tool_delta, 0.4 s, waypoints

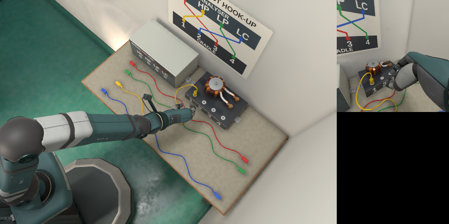R 53 940 371, 25 74 63, 97 -16 -19, 12, tips 15 27 124, 15 66 125, 6 43 75. Camera 1087, -1 94 35, 100 2 0

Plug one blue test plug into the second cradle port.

R439545442497458469501t500500500i500500500m500500500
